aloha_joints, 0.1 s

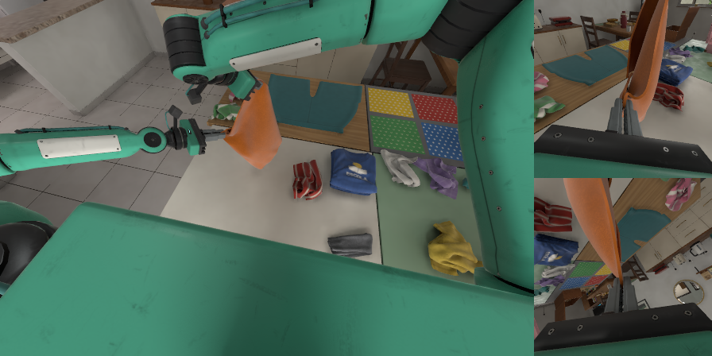R joints 116 -10 -101 91 71 -102 -37, 563 139 1236, 73 -30 -62, 58 76 31, 3. L joints 86 81 -113 125 116 1 -53, 535 268 1055, 65 -68 -35, -76 -63 -17, 4. Torso joints 725. Base. Head 12 58. Camera 122 18 1501, 52 11 -85, 21 -98 0
[1.506, 1.416, -1.977, 2.178, 2.025, 0.017, -0.928, 0.04, 2.020, -0.175, -1.761, 1.592, 1.232, -1.774, -0.653, 0.03, 0.725, 0.000, 0.000, 0.000, 0.208, 1.013]

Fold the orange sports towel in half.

[1.610, 1.350, -2.135, 2.190, 2.213, 0.183, -1.058, 0.00, 2.052, -0.202, -1.801, 1.575, 1.189, -1.765, -0.740, 0.00, 0.726, 0.000, 0.000, 0.000, 0.208, 1.013]
